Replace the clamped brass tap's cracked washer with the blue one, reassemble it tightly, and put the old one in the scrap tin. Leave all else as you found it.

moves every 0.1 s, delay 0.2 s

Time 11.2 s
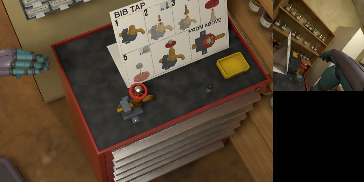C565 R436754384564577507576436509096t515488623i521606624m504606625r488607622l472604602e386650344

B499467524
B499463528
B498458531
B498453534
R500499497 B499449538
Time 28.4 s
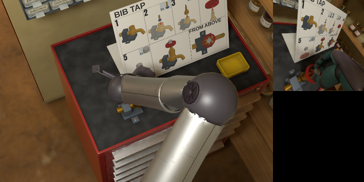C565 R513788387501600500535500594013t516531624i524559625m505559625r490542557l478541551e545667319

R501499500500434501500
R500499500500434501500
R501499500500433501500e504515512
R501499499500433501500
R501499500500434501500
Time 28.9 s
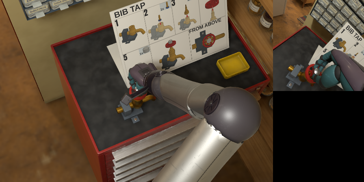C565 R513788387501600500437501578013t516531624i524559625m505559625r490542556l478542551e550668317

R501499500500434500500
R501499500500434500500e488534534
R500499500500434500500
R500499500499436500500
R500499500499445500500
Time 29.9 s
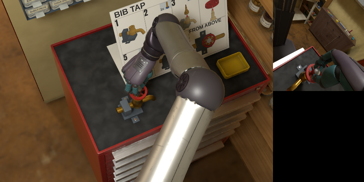C565 R513788387500600500433500426013t515532624i524559625m505559625r490543556l478542551e540688337

Rt501497500i500503500m500503500
Rt500495500i500505500m500505500
Rt500493500i500508500m500508500r500499502l500498504
Rt500497500i500506500m501507499r500499506l500499503
R499499499t500499500m501503500r500499506l501498506
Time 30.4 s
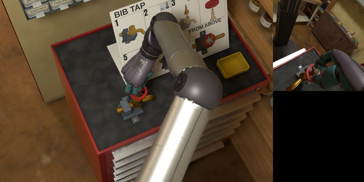C565 R514788387500600500434500425021t515528624i524564625m505564626r490542556l478542551e540688337

Ri499500500m501500500r500499503l501500503
Rr500500502l500500503
R499499499i500499500r500500502l500500502
R498499499r500500502
Rr500500502
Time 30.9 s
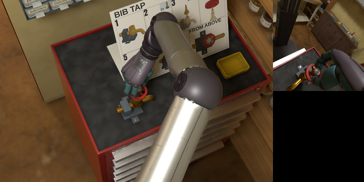C565 R513788387500600500434500425028t515525624i523568625m506568625r490541562l478540557e539688337

Rr500500502l500500501
hold
hold
R500499499500512500500l501499501
R500499499500525500500
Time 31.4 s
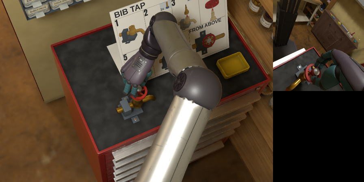C565 R513788387500600500434500425028t515525624i524568625m506568625r490540566l478540559e539688337

R501499498500543500500
R501499498501555500500
R501499498501563500500
R500499499501566501500
R500499499500568501500
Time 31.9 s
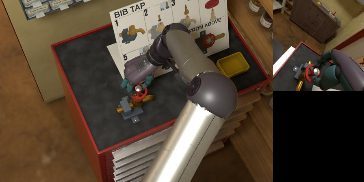C565 R513788387501600500402501480028t515525624i524568625m506568625r490540566l479539560e547680329

R500499499500568501500
R500499499501568500500
R500499499501567500500
R501499498501567500500
R501499497500567500500e498494496
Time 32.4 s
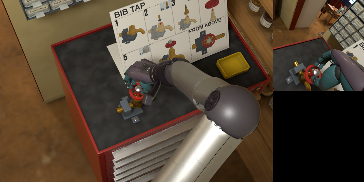C565 R513788388500600500433500574028t515525624i524568625m506568625r490540566l479539560e550668316

R501500497500567499500
R500500497500567499500
R500500497500567499500e473506526
R500499498500567499500
R500499498499567499500e467515533
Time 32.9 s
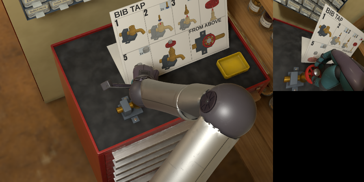C565 R513788388499600500530500595028t515525624i524568625m506568625r490540566l479539560e545667320

R499499498499567499500
R498499497499567499500
R498499498499567499500
R498499498499567500500e482532528
R499500498499567500500
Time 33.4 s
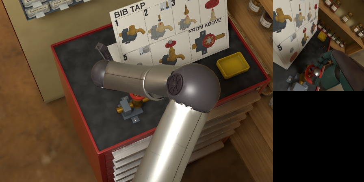C565 R513787387500600500597500523028t515525624i524568625m506568625r490540566l479539560e532674333

R499500498499567500500
R499500499499565500500t500504500i500495500m500495500
R499500499499555500500
R500500499500543500500i500495500m500495500
R500499499500525500500t499503500i500495500m500495500
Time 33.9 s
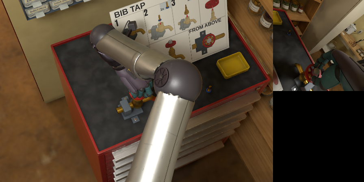C565 R513788387500600500572500431022t516528624i524564625m506564625r490540566l479539560e529688341

Rt499503500i500495500m500495500
R500499499500503500500i500499500m500494500
Rt501504499i499497499m500498499
Rt501512497i498493498m500495497r500500498l500500498
Rt502519493i498489496m499491494r500500497
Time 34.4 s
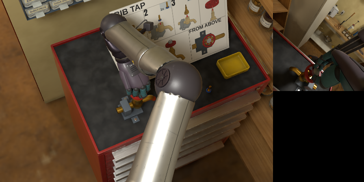C565 R513787387500600500555500416016t515530624i524561626m506560626r490540566l479539560e530690342

Rt502520493i498489496m499490495l501500497
Rt502520493i498488496m499489495r500500497
R501499499r500500497l501501497
hold
Rr500500497l500500498
Rl500500498
